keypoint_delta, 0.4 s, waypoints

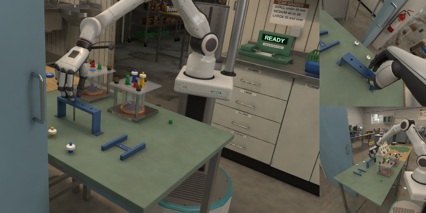R -301 485 1244, 0 100 1, -45 1 -89, 28, tips 21 41 177, 34 91 178, 9 91 178, -14 57 94, -30 55 85. Base. Camera 611, 4 37 93, 99 -11 0

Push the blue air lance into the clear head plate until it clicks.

R500505500497501496501500504t500503500i500497500m500498500r500500500l500500500 B500500500
